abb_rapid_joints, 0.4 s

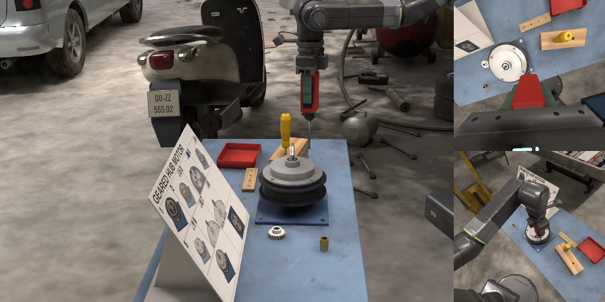R joints 10 23 65 0 92 27, 525 -151 295, 0 -1 -100, -61 -79 1, 42. Torso joints 412. Base. Camera 1152 1338 806, -24 -89 -38, -96 27 -4
MoveAbsJ [10.1,22.9,65.3,-0.3,91.8,27.3], vmax, fine, tool0;
g_MoveTo 41.8;
Set_torso [411.7];
Set_base [0.0,0.0,0.0];

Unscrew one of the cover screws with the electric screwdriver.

MoveAbsJ [6.6,22.8,68.1,0.0,89.1,30.9], vmax, fine, tool0;
g_MoveTo 31.8;
Set_base [-0.2,0.1,0.0];
